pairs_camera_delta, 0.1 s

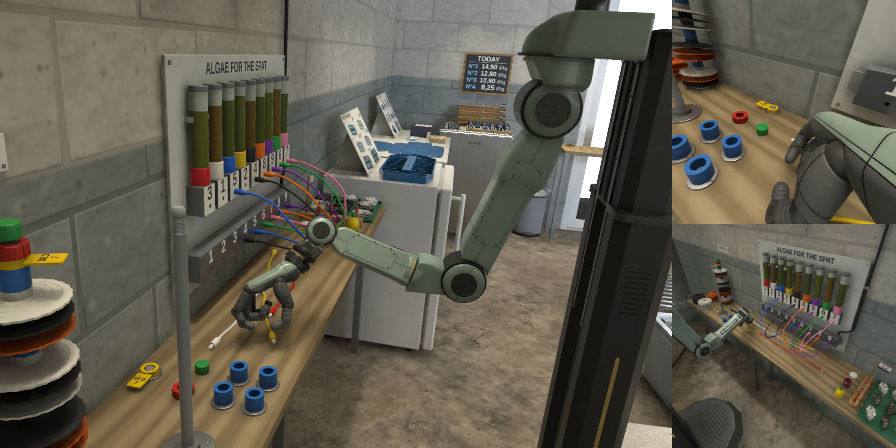R -163 239 1182, -3 98 -17, -100 -4 -7, 17, tips 22 31 129, 23 82 130, 8 52 90, -13 49 80. Camera 1400, 5 -95 -31

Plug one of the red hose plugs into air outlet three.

position x=+16 y=-9 z=+6 rotation rx=+1.1 ry=+5.1 rz=+5.5 grip=+1 thumb thumb_x=+0 thumb_y=+0 thumb_z=+0 index index_x=+0 index_y=+0 index_z=+0 middle middle_x=+0 middle_y=+0 middle_z=-1 ring ring_x=+0 ring_y=+0 ring_z=-1
